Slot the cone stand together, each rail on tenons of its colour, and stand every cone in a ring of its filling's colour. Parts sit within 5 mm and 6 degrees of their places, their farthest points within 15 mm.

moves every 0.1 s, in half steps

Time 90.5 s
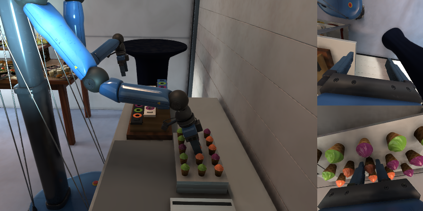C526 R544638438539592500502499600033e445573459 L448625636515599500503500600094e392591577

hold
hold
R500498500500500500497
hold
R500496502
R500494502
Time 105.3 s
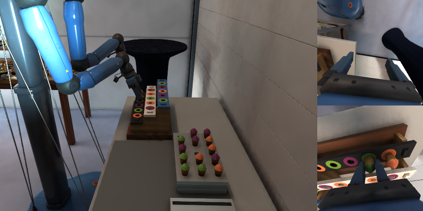C526 R481631549539592499502500600031e406588489 L448625636515599500503500600094e392591577

hold
hold
hold
R500500500500500500512
hold
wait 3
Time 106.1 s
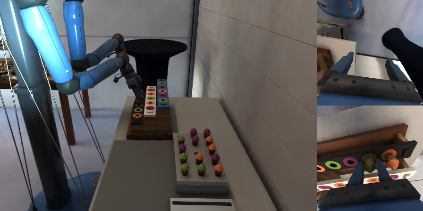C526 R481631549539592499502500600043e406589489 L448625636515599500503500600094e392591577

hold
R498496500
R498490500
R500472500
R500448500
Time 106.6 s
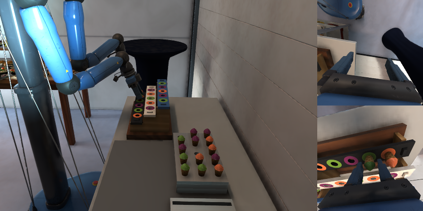C526 R480628549539592500502500600043e406588489 L448625636515599500503500600094e392591577

R506434485
R519432462
R531442433
R542456407
R548470391
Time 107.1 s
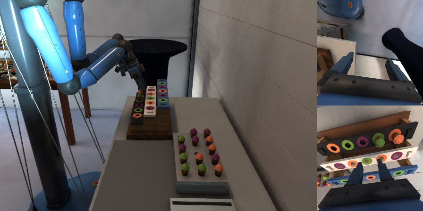C526 R487612535539592500501499600043e408589487 L448625637515599500503500600094e392591577

R551480386
R551486386
R551492386
R551496386
R553498384
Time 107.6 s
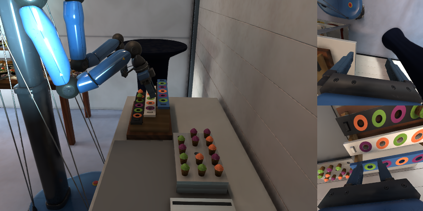C526 R501608503539592500501499600043e410589479 L448625636515599500503500600094e392591577

R553500384
R553502384
R551504384
R551508386
R551514386
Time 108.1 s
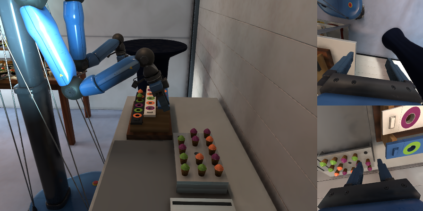C526 R515610471539592500501499600043e419587473 L448625636515599500503500600094e392591577

R553518386
R550530391
R547544397
R539556416
R525562445
